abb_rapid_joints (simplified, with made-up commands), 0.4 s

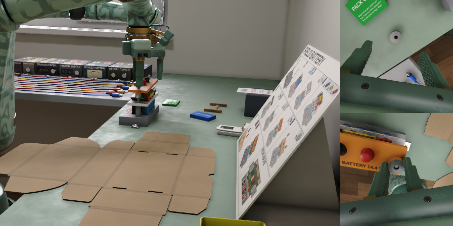R joints 120 14 -106 94 -103 92 -130, 499 -20 131, 1 0 -100, -2 -100 0, 25. L joints 106 40 -96 83 124 -102 -3, 592 239 93, 0 -1 -100, -98 -20 0, 78. Torso joints 220. Base. Camera 240 -1140 352, 29 92 -26, 96 -29 3
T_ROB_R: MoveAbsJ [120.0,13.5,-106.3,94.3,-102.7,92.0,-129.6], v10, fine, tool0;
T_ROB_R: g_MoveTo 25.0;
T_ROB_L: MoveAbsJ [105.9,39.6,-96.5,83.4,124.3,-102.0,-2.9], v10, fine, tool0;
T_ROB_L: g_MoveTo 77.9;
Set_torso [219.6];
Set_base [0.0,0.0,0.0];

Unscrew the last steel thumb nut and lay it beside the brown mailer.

T_ROB_R: MoveAbsJ [120.4,13.6,-106.2,94.2,-102.1,92.4,-132.1], v10, fine, tool0;
T_ROB_R: g_MoveTo 0.0;
T_ROB_L: MoveAbsJ [105.9,39.6,-96.5,83.5,124.3,-102.0,-2.9], v10, fine, tool0;
